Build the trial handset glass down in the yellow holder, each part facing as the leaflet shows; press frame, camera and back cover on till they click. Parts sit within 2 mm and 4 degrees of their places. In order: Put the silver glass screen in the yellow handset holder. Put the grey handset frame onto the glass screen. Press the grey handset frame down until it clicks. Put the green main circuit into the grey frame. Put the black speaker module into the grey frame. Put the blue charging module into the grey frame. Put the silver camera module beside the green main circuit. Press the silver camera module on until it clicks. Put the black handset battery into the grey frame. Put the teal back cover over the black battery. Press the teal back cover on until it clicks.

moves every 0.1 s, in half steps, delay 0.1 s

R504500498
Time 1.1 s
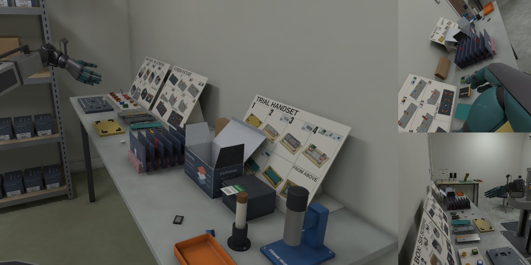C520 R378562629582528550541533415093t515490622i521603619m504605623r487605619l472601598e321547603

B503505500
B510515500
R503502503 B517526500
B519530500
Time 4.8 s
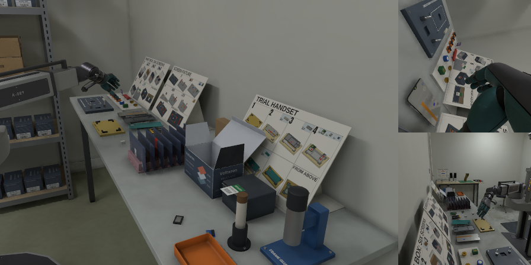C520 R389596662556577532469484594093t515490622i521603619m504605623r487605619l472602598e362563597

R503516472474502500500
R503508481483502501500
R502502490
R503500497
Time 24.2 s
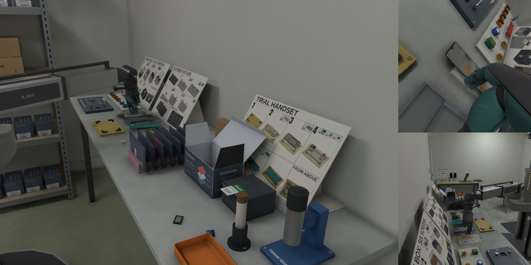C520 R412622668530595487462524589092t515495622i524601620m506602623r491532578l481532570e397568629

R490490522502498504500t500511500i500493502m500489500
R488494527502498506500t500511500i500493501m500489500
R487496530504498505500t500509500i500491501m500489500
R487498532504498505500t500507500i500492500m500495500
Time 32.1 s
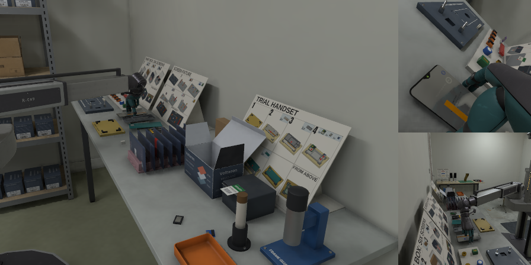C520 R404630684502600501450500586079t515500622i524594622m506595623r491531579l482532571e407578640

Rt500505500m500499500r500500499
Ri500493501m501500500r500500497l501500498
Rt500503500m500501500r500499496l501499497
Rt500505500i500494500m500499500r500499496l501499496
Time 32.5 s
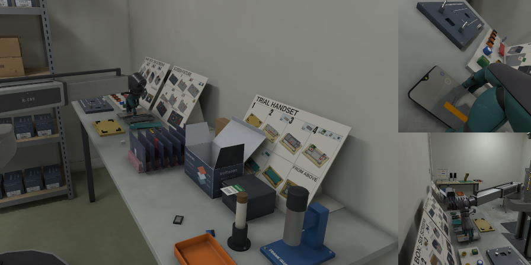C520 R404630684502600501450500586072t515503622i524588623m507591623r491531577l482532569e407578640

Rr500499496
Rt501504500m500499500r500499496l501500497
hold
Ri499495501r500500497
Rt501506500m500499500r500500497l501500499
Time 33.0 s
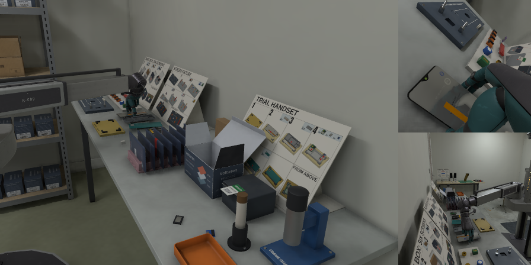C520 R404630684502600501450500586071t515503622i524588622m506590623r492530573l482531565e407578640

Rt501507500i499494501r500500496l501500498
Rm500498500l501500498
Ri499493500m500499500r500500496l501500498
Rr500500496
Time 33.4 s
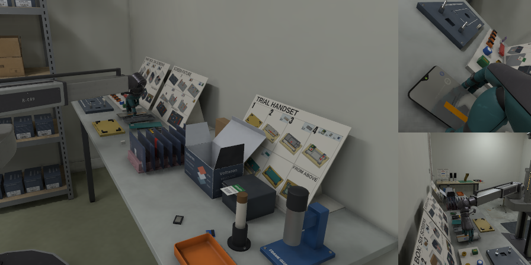C520 R404630684502600501450500586070t515504622i524588623m506590623r492530570l483531562e407578640

hold
hold
R502498499
R502494499
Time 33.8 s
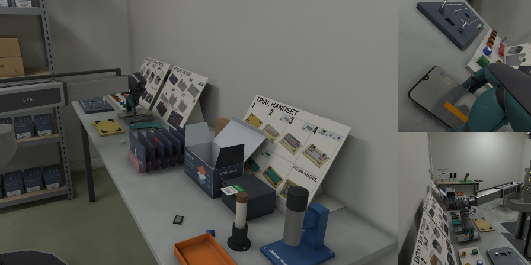C520 R404630684502600501450500586070t515504622i524588622m506589623r492530568l483531561e407578640

R502492499
R501492497
R501492497
R502492499
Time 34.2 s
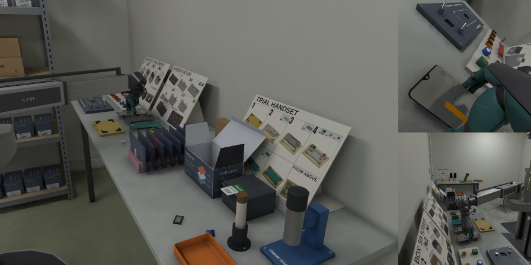C520 R404628684502600501450500586070t515504622i524588622m506589623r492530568l483531560e407577640

hold
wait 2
R501496497
R501492497
R499480494500502500500
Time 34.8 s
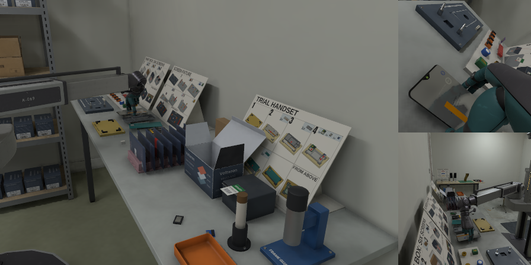C520 R405627684502600501450500586070t515504622i524588622m506589623r492530568l483531560e407576640

R497470488500508500500
R489468470499520498500
R483472451499532498500
R478478438502544499500
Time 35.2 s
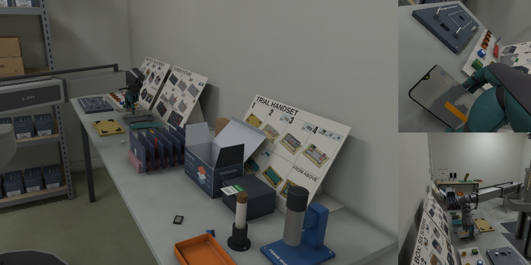C520 R403622681503600501456501590070t515504622i524588622m506589623r492530568l483531560e404572636

R477486432502552499500
R476490430501556497500
R474492430499556498500
R474496430499556498500
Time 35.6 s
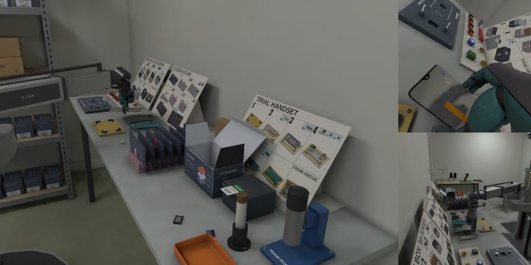C520 R398619667504600501492500600070t515504622i524588622m506589623r492530568l483531560e389569618

R476498430499558498500
R477498432499558498500
R475500432499556498500
R477504432498556496500
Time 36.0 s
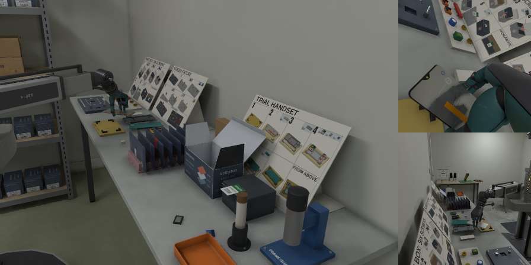C520 R393618652505600499534499594070t515504622i524588622m506589623r492530568l483531560e372569603

R477506432497556497500
R479510435497556499500
R479516441497556499500
R485520454497550499500
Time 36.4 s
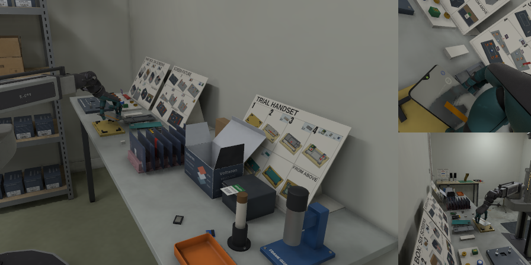C520 R388620638505600497569499572070t515504622i524588622m506589623r492530568l483531560e358570594

R493522473497538499500
R499518487497524499500
R500510496497512499500
hold
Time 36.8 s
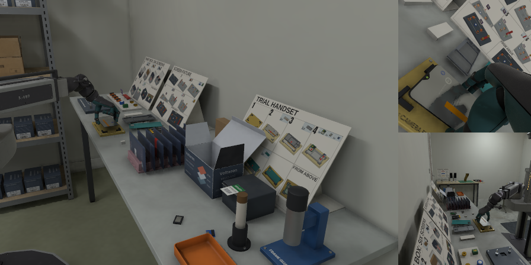C520 R385624631505600495587498550070t515504622i524588622m506589623r492530568l483531560e351573593

R502500499498502501500
hold
R502500499
hold
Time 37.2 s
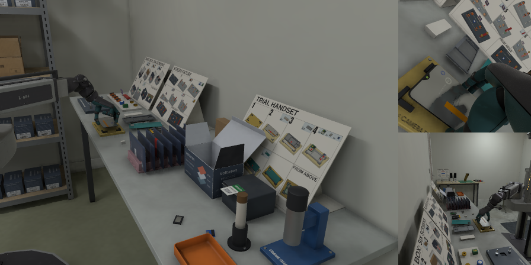C520 R385625631505600494588499547070t515504622i524588622m506589623r492530568l483531560e351574594

R504502498
R504506498
R502510499501498502500
R502510499
R504510498501500502500
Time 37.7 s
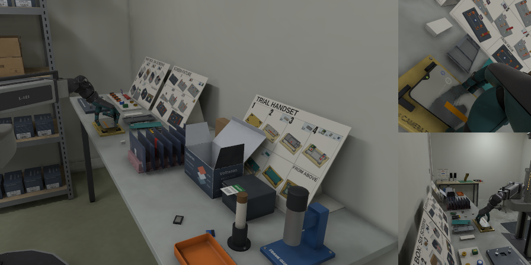C520 R385626631504600494588499547070t515504622i524588622m506589623r492530568l483531560e351575594

R504508498
R502504499
R502502499t500505500i500495501l501500500
Rt500502500i500498500r500500499l501500500
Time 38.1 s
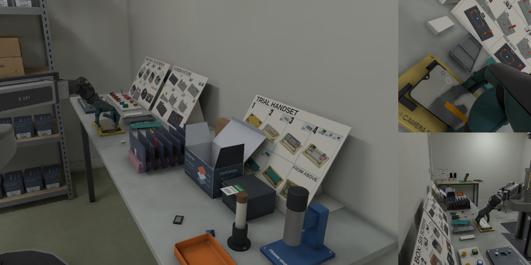C520 R385628631503600494588500547070t515504622i524588622m506589623r492530568l483531560e351576594

Rt500499500i499500500m500501500r500500501l500500501
Ri500501500r500500501l500500501
Rt500498500m500501500r499500500
Ri500501500m500502500r500500499
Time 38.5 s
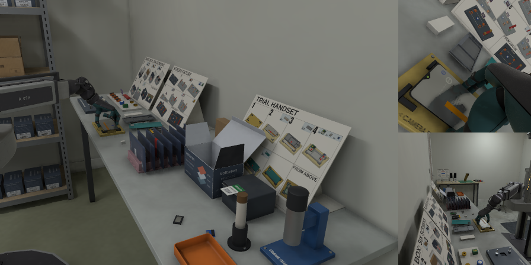C520 R385628631503600494588500547071t515504622i523590622m506590623r492529568l482531561e352576594

Rt501496500i500502500m500503500
Rt501493500i500505499m500506500r500500502l500500502
Rt501492500i500506499m500504500r500500505
Ri500503499l500500502
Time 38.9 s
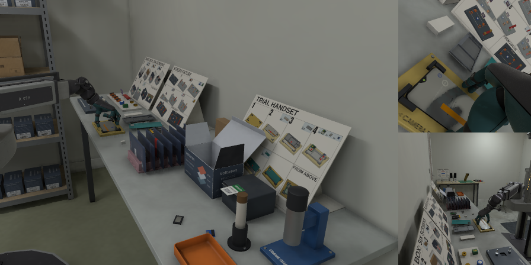C520 R385628631503600494588500547078t515501622i524593622m506593623r492529569l482531561e352576594

Rt500496500i500501500r499502506l500502508
Rr499502505l500502507
R501498497t500499500l500502506
R501496497t500501499i500499500
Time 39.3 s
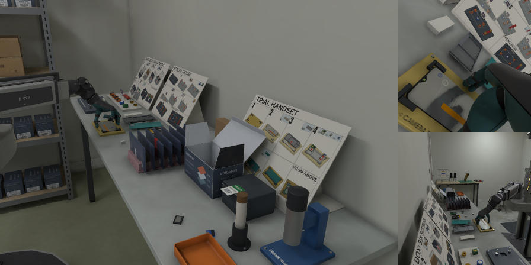C520 R385628631503600494588500547086t515494622i524596621m506596623r491531576l482532568e351576594

R502494499t500503500
Rt500504500
Rt500504500l500500501
R502498499
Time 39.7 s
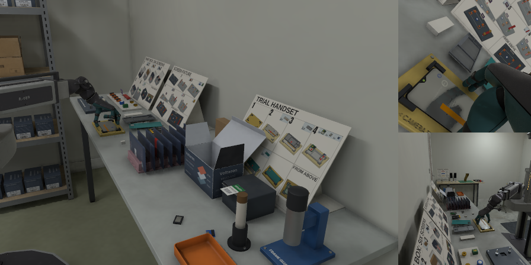C520 R385627631503600494588500547084t515497622i524595621m506596623r491532578l482532570e351576594

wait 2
R501498497
R504494498
R504484498498496501500
R505474502497492499500
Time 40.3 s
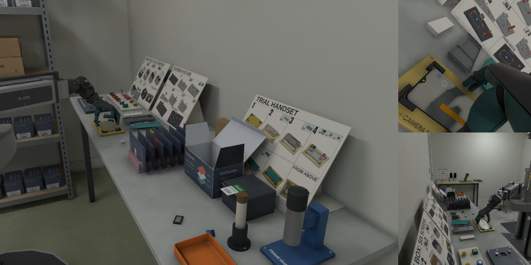C520 R385627631503600494588500547081t515500622i524595621m506596623r491532578l482532570e351575594

R514468513494482496500
R526468524491470493500
R536474532487458490500
R540482537486448487500
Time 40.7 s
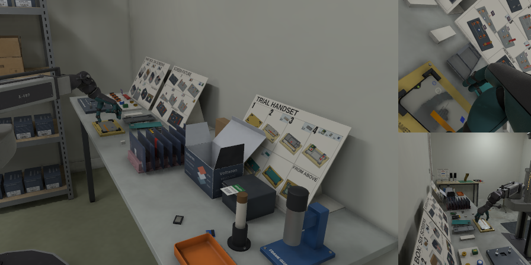C520 R388620634507599490581500559081t515500622i524595621m506596623r491532578l482532570e354570596

R543488538487444484500
R543492538488444481500
R542496536489446481500
R544498536491444480500
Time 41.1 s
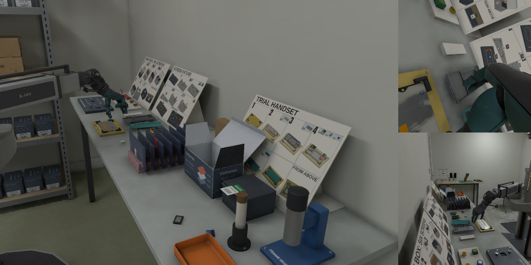C520 R397617642524596485552500585081t515500622i524595621m506596623r491532578l482532570e363569601

R544500536495444478500
R544502536497444477500
R544506536499444478500
R543508534502446480500
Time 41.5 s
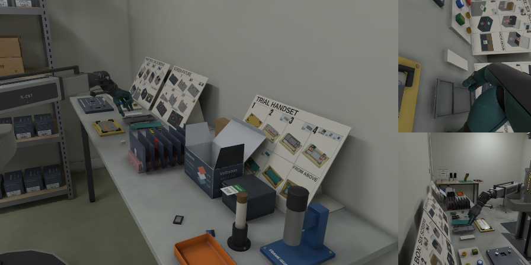C520 R407617651543590494513501599081t515500622i524595621m506596623r491532578l482532570e372570604

R541512530504446479500
R540516526506446478500
R529522518507452482500
R519524509507462486500
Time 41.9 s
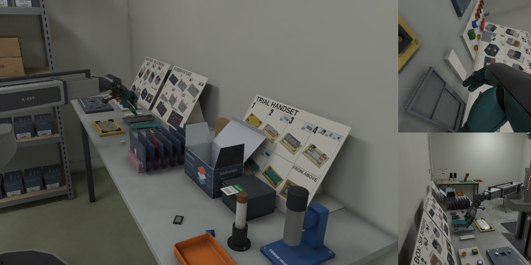C520 R416619659556582515473501596081t515500622i524595621m506596623r491532578l482532570e384575604

R510516502505476491500
R504510498503488497500
hold
R502500499500498500500
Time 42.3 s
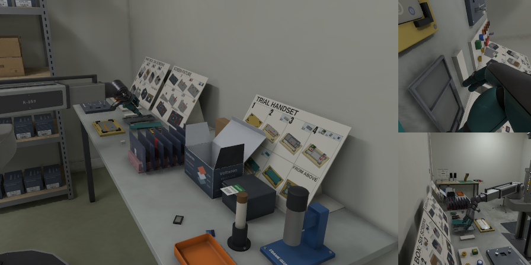C520 R418622661557577529455500589081t515500622i524595621m506596623r491532578l482532570e390580602

hold
hold
hold
Rt500499501i499502500m500495500
Rt499496501i496504499m498479497
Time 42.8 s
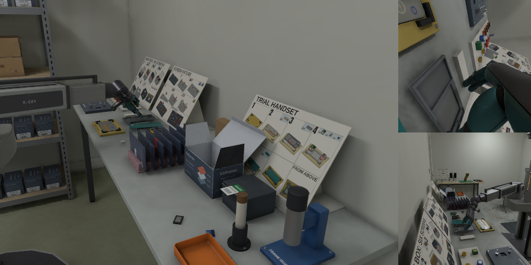C520 R418623661557577529454500589081t515499622i524595621m506596623r491532578l482532570e390580602

Rt500493500i494506498m499454482
Rt500492500i493506498m500450468
Rm500464469
Rm500485482
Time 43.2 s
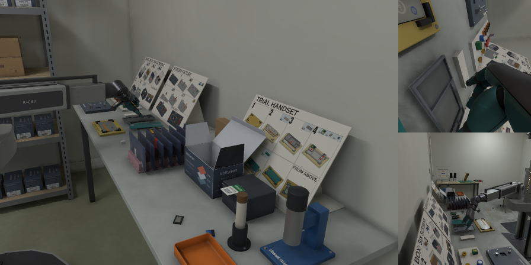C520 R418623661557577529454500589068t515493622i518601620m505553608r491532578l482532570e390580602

Rm501495492
Ri500501500m501498496
R501500497t500502500i500499501
R501502497t500505499i500496501
R502506499
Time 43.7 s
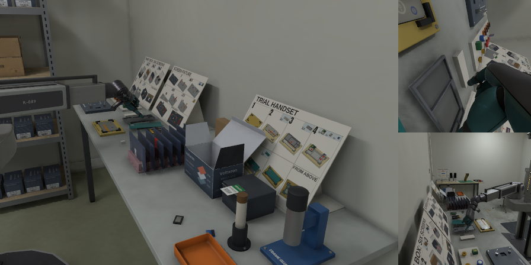C520 R418623661557577529454500589064t515490622i516603619m506536587r491532578l482532570e390580602

R502510499t500504500i500497501
R504512498501498502500t500505500
R503512497t500502500i500496501
R503514497t500503500i500497501
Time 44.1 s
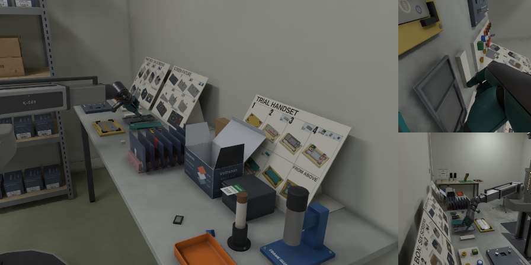C520 R418625661557577530453500588056t515496622i516599620m507536587r491532578l482532570e390582602

R501514497
R502512499
R502510499
R502508499
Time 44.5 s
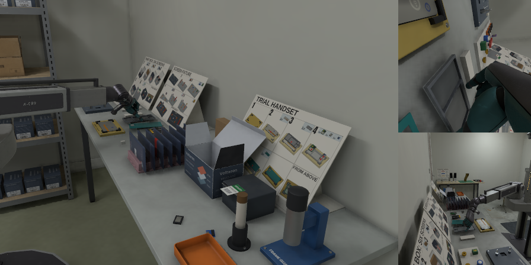C520 R418628661556577530453500588052t515499622i516596621m507536587r491532578l482532570e391584602

hold
hold
Rt500501500i500498500
Rt500505500i500495501
Rt500507496i500493497
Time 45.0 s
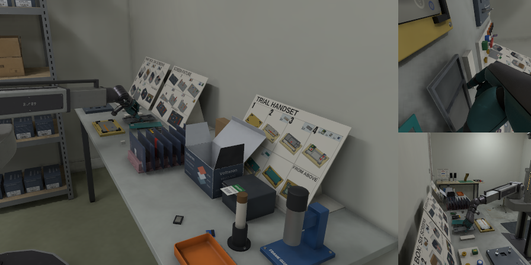C520 R418629661556577530453500588051t515500622i516594621m507536587r491532578l482532570e391585602

Rt500509493i499492493
Rt499503497
Rt500501503i500495503m500500499
Rt499503505i501490506m500499496r500499496l501499497
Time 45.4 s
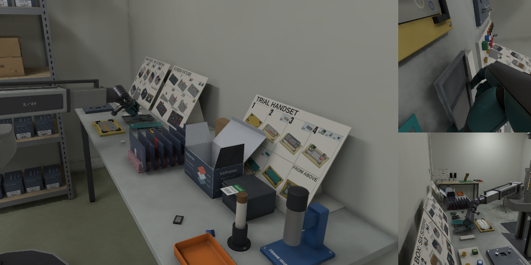C520 R418629661556577530453500588042t515506618i515590615m507536587r491532578l482532570e391585602

Rt500507504m500498496l502499496
Rt500511501i501492500m500498496r500499496
Ri501492497m500498496r500499496l502500496
Rm500498496r500499496l501499496
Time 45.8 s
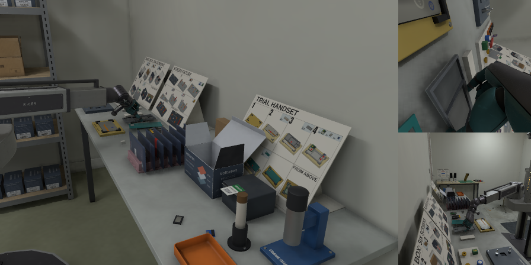C520 R418629661556577530453500588042t515504622i515588621m507534582r491531575l483531566e391585602

Rt501509500m500499496r500499496l501499496
Ri500490499m500499496r500499496l501499496
Rm500499496r500499496l501500497
R501496497i500491500m500499496r500499496l500500497
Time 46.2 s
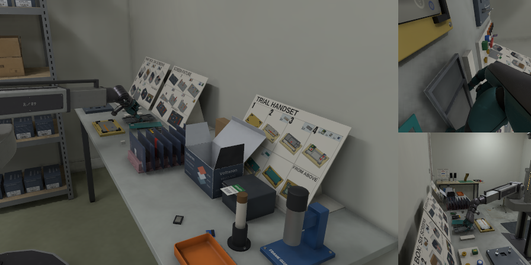C520 R418629661556577530453500588041t515505622i516588618m507533578r492529571l483530561e391585602

R501494497t500509500m500499496r500499496
R501484497500502500500
R498474496500508500500t499510500m500500497r500500496l500501499
R486470487500520500500
